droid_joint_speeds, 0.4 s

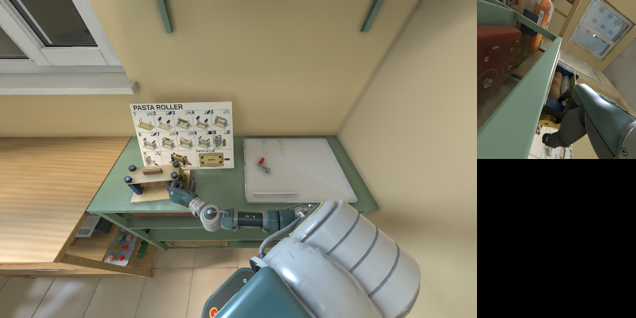R joints 4 32 -45 110 -62 -37 9, 532 -87 54, 89 -42 -15, 44 89 13, 49, tips 15 3 124, 12 91 125, 6 44 74, -10 40 66, -21 39 60. Torso joints 723. Base. Head -39 50. Camera 108 -50 620, 50 -40 -77, -63 -78 0

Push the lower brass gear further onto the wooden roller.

[0.01, 0.00, 0.00, -0.01, 0.03, -0.02, -0.03, 0.64, 0.000, 0.000, 0.000, 0.005, -0.004, 0.000, 0.000, 0.000, 0.000, 0.000, 0.000, 0.000, 0.000, 0.000, 0.000, 0.000, 0.000, 0.000, 0.000, 0.00, 0.00]
